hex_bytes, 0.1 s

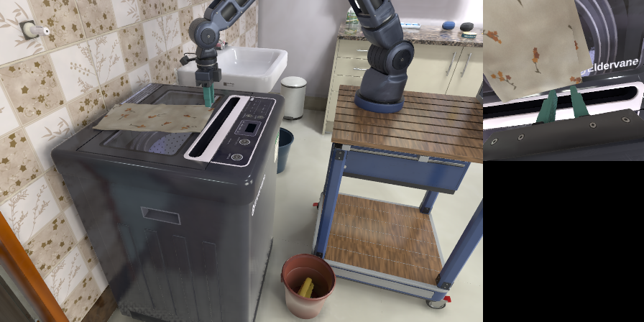R -116 425 994, 1 100 0, 19 0 98, 26. Camera 1391, -1 56 83, 100 1 0

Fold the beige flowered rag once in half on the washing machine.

7FC806855800800800C2B
